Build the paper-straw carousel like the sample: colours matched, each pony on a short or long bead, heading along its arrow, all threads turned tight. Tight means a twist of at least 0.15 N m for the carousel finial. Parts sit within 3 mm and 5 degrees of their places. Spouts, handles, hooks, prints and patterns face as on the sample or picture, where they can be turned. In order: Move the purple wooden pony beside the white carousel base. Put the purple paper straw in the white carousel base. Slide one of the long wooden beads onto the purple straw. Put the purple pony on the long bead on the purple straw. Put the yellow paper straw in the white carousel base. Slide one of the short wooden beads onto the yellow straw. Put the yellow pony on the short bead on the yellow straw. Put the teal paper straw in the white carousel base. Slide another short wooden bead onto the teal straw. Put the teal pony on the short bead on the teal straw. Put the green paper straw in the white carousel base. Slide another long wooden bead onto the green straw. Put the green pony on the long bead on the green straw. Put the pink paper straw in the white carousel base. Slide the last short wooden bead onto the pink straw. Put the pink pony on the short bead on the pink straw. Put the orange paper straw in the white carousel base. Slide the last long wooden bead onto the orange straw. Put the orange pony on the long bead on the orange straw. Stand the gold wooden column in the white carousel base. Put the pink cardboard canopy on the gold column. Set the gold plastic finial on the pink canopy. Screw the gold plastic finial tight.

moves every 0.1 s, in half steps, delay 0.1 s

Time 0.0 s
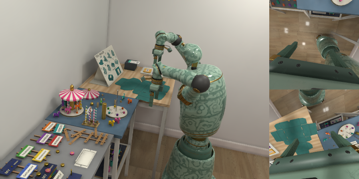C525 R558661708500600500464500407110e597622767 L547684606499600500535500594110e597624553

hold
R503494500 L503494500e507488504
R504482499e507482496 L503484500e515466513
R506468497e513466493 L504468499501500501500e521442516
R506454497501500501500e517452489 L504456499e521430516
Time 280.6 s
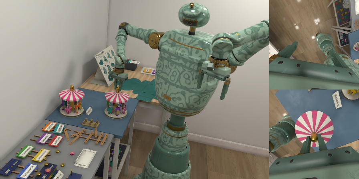C525 R492691654501600500417500555024e493600716 L593614504500600499435500576110e659541530

R500504500500614500500
R500504500500612500500
R500506500500612500500
R500506500500612500500
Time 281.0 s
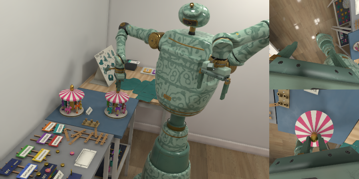C525 R492692654501600500485500599024e493600716 L593614504500600499435500576110e659541530

R500506500500610500500
R500506500500608500500
R500506500500606500500
R500506500500604500500
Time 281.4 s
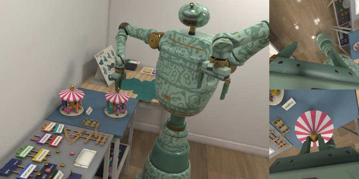C525 R492692654500600500560499580024e493600716 L593614504500600499435500576110e659541530

R500506500500606500500
R500506500500606500500
R500506500500606500500
R500506500500604500500
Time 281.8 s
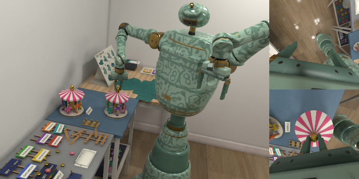C525 R492692654500600501599500516024e493600716 L593614504500600499435500576110e659541530

R501506501500604500500
R501506501499606499500
R501506501499606499500
R501506501500606500500
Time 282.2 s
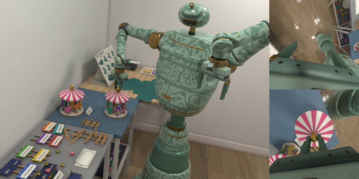C525 R492692654500600500582500443024e493600716 L593614504500600499435500576110e659541530

R501506501500604500500
R501506501500604500500
R501506501500606500500
R501506501499606499500
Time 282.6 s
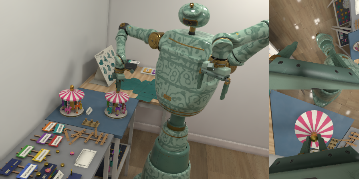C525 R491692654500600501520501402024e493600716 L593614504500600499435500576110e659541530

R501506501499606499500
R501506501500606500500
R500506500500606500500
R500506500500598500500
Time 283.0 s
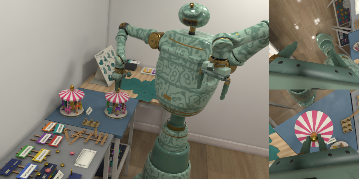C525 R491692654500600501446501416024e493600716 L593614504500600499435500576110e659541530

R500506500500562500500
R500506500500524500500
hold
hold
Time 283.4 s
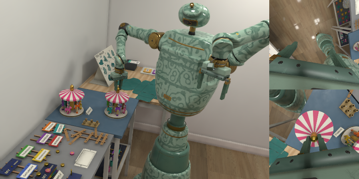C525 R492692654500600501419501442024e493601716 L593614504500600499435500576110e659541530

R500506500500498500510
R500506500500498500509
hold
hold
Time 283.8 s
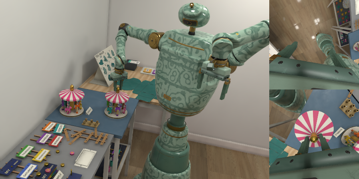C525 R491693654501600501419501441033e493601716 L593614504500600499435500576110e659541530

R501498501500492500500
R503498500500456500500
R500500500500418500500
R500500500500398500500
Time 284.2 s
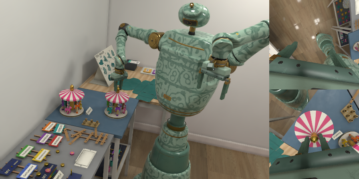C525 R492692654500600501433501426033e493601716 L593614504500600499435500576110e659541530

R500498500500392500500
R500498500500392500500
R500498500500392500500
R500500500500392500500
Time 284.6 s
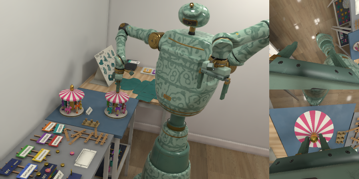C525 R492692654500600501505501400033e493601716 L593614504500600499435500576110e659541530

R500500500500392500500
R500498500500392500500
R500498500500392500500
R501498501500392500500
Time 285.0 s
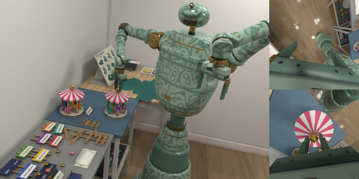C525 R492692654500600500574500433033e493601716 L593614504500600499435500576110e659541530

R501500501500392500500
R500500500500392500500
R500500500500392500500
R500498500501392501500
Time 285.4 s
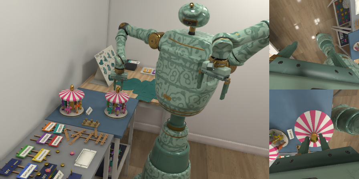C525 R492692654501600500600499505033e493600716 L593614504500600499435500576110e659541530

R500498500501392501500
R500498500500392500500
R500500500500392500500
R500500500500392500500
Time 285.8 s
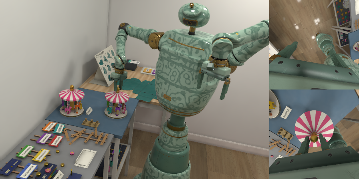C525 R492692654501600501567499574033e493600716 L593614504500600499435500576110e659541530

R500498500500392500500
R500498500500392500500
R501498501500392500500
R501500501500392500500
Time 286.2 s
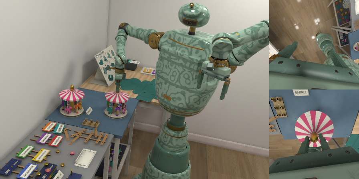C525 R492692654501600501494499600033e493600716 L593614504500600499435500576110e659541530

R500500500500392500500
R500500500500394500500
R500498500500392500500
R500498500500392500500
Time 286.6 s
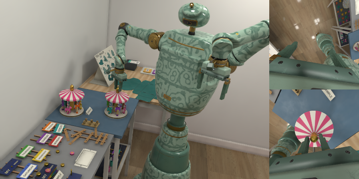C525 R492692654500600501425500567033e493600716 L593614504500600499435500576110e659541530

R500498500500392500500
R500500500500392500500
R500500500500400500500
R500498500500436500500
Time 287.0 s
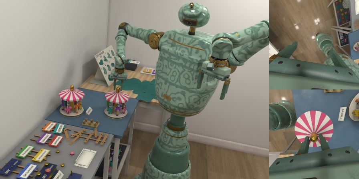C525 R492692654500600501400500494033e493600716 L593614504500600499435500576110e659541530

hold
R500500500500496500500
R500500500500500500494
hold
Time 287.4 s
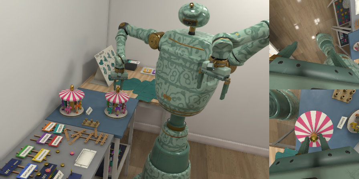C525 R491692654500600501403500475033e493600716 L593614504500600499435500576110e659541530

R501500501500500500494
hold
R500500500500500500494
hold
R500500500500508500500
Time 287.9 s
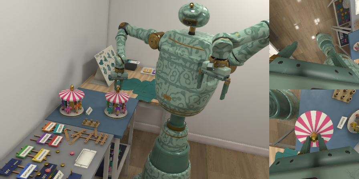C525 R492692654500600501403501475024e493600716 L593614504500600499435500576110e659541530

R500500500500546500500
R500500500500588500500
R500502500500610500500
R500502500500612500500
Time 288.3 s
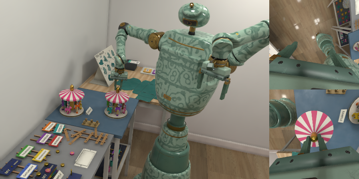C525 R492692654500600501400500507024e493600716 L593614504500600499435500576110e659541530

R500502500500612500500
R500504500500614500500
R500504500500616500500
R500504500500614500500
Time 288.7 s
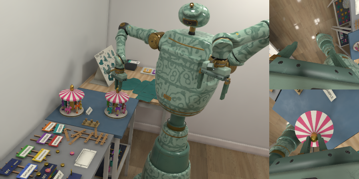C525 R492692654501600501437500578024e493600716 L593614504500600499435500576110e659541530

R500506500500614500500
R500506500500612500500
R500506500500610500500
R500506500500608500500
